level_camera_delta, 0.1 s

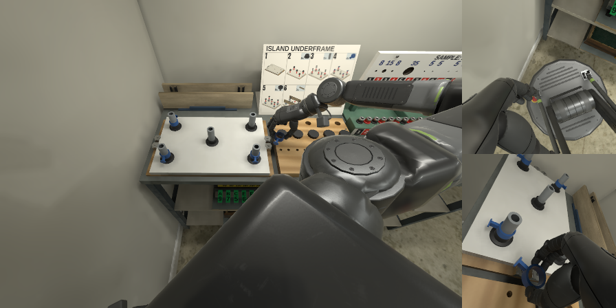R 188 490 438, 1 100 -1, -96 1 29, 29, tips 15 24 124, 24 69 125, 6 67 125, -10 40 59, -21 40 54. L -179 628 -105, 68 71 -17, 56 -66 -51, 96, tips 15 12 123, 21 -106 124, 4 -106 125, -13 -107 122, -28 -104 102. Base. Head -46 54. Camera 1418, 1 81 58, 100 -1 0

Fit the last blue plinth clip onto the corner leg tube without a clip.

R488493515501530500486t501518495i498491497m500490496r500501498l500501499 L500500500 B500500500 E501499
